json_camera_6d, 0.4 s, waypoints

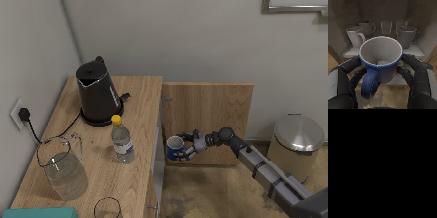R 60 184 1513, -91 25 32, 4 -72 69, 71, tips 18 -45 146, 18 41 146, -18 39 146, -18 -43 146. Camera 1693, -7 -69 -72
{"arm": {"position": [0.060, 0.184, 1.513], "rotation": [-0.405, -0.643, -0.650, 0.041, -0.723, 0.690], "gripper": 0.071, "thumb": [0.018, -0.045, 0.146], "index": [0.018, 0.041, 0.146], "middle": [-0.018, 0.039, 0.146], "ring": [-0.018, -0.043, 0.146]}}

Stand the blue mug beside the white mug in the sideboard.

{"arm": {"position": [-0.074, 0.189, 1.527], "rotation": [-0.421, -0.641, -0.641, 0.041, -0.720, 0.693], "gripper": 0.056, "thumb": [0.018, -0.016, 0.141], "index": [0.018, 0.000, 0.134], "middle": [-0.018, -0.001, 0.134], "ring": [-0.018, -0.001, 0.135]}}
